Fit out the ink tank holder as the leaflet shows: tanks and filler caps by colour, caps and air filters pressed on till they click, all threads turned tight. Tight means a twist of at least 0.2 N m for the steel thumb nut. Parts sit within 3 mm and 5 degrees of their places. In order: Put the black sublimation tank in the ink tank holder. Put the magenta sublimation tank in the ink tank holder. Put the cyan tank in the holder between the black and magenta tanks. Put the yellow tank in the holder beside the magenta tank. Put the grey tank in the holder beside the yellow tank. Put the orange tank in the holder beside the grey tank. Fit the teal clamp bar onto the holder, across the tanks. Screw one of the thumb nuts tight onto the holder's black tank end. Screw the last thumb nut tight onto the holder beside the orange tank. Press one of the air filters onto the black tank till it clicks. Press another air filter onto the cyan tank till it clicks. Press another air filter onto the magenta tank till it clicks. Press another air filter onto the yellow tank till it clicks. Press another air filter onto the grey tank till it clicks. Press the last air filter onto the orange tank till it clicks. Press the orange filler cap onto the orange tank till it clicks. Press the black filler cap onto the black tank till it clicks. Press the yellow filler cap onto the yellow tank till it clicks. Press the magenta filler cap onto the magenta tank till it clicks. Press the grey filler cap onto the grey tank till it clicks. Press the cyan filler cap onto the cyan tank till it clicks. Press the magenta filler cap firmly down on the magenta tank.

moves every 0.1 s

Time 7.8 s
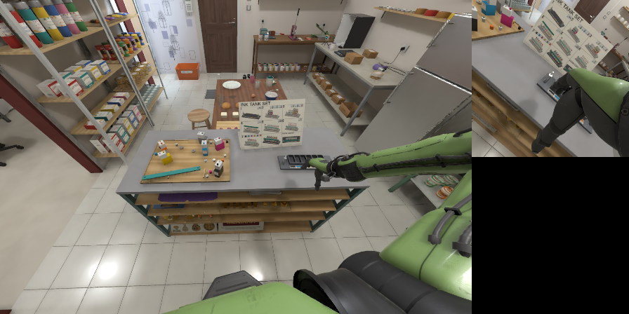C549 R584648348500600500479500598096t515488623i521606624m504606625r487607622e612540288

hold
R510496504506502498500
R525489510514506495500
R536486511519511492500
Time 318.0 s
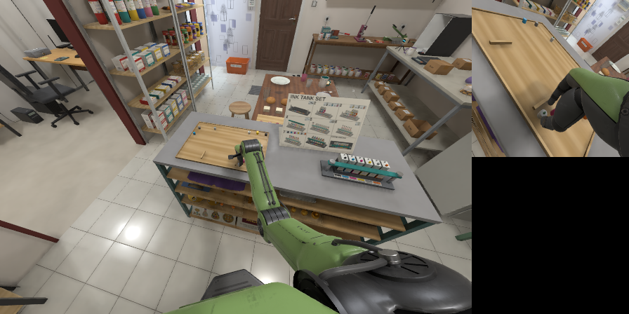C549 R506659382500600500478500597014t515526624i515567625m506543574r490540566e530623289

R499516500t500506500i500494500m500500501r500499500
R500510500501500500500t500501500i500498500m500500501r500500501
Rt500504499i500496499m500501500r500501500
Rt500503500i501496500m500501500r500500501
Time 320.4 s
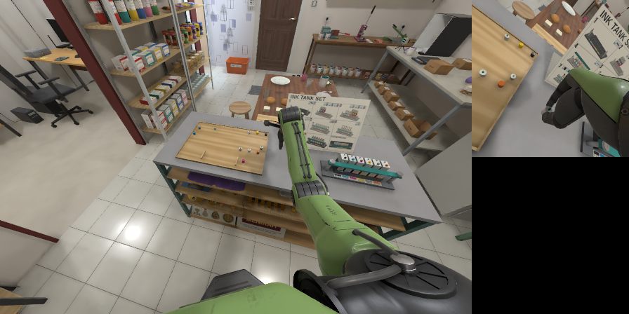C549 R560635387503598481537516591003t515534624i516560625m507545566r490542558e556609305

R561479500499519497500
R561479499500519497500
R561478497501519497500
R561478495502519497500
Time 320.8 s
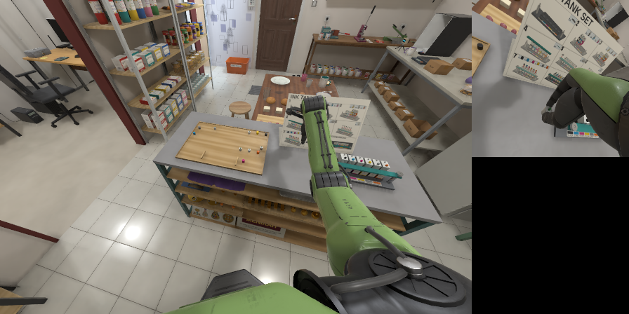C549 R586626387501598481562514577003t515534624i516560625m507545566r490542558e569601307

R560477494503520498500
R560477493504520498500
R560476492505519498500
R559477491506518498500
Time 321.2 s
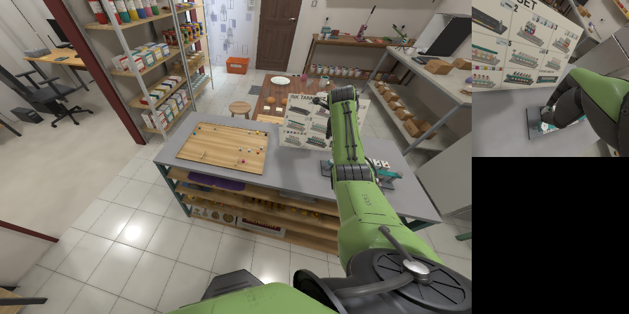C549 R611616384499599487582508557003t515534624i516560625m507545566r490542558e580592307

R558476491508518498500
R556477490508518498500
R549479490508515498500
R538483491507512498500
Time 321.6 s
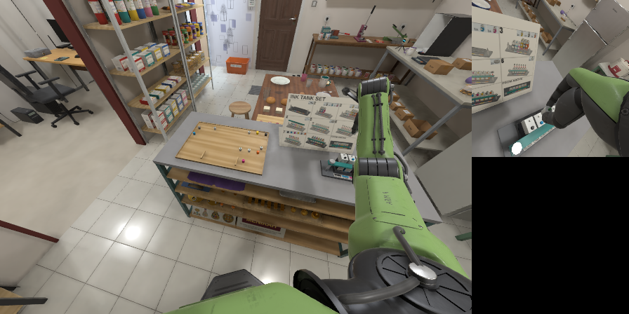C549 R631608382499600497592502539003t515534624i516560625m507545566r490542558e590583306

R522490494504507498500
hold
hold
hold
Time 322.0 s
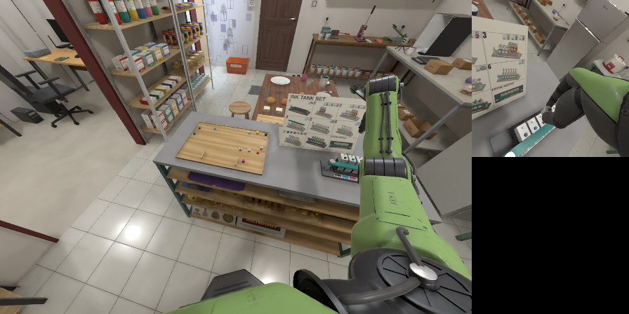C549 R637605380500600501594499533003t515534624i516560625m507545566r490542558e592582304

R500500500500500500500
R500500500
R500504500e500504500
R499511500e500512500
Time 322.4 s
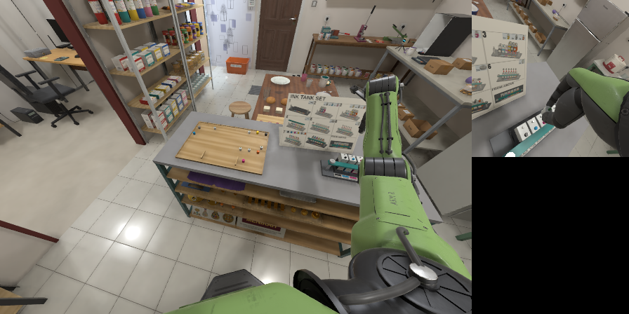C549 R637605380500600501594499533003t515534624i516560625m507545566r490542558e592581305

R499519500e500520500
R500525500e500524499
R500528500e500525499
R500526500e500524499
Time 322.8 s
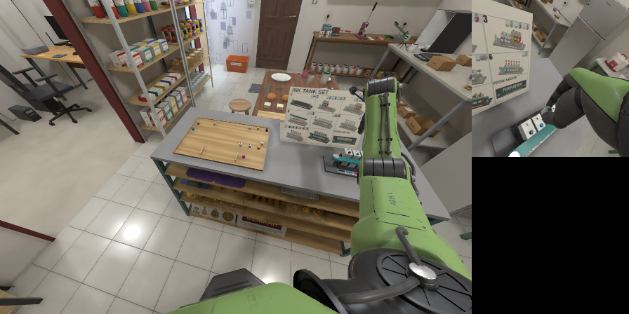C549 R637606380500600501594499533003t515534624i516560625m507545566r490542558e592582304

R499524499e500524500
R499523499e500523500
R500523500e500523500
R500521500e500522500
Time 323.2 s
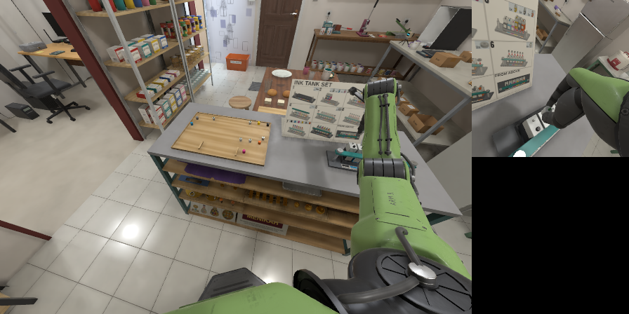C549 R637607380500600501594499533003t515534624i516560625m507545566r490542558e592581304

R500515500e501519501
R500507499
hold
hold
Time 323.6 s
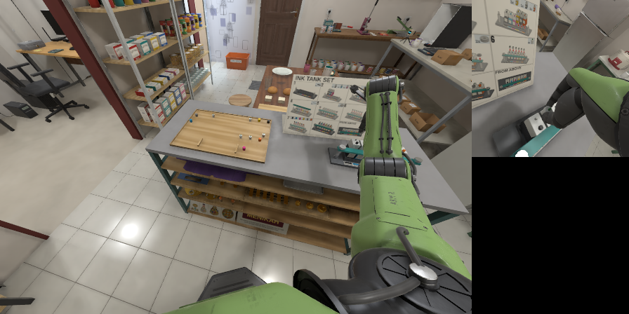C549 R637605380500600501594499533003t515534624i516560625m507545566r490542558e592582304

hold
hold
R500513501
R500523501500501500500
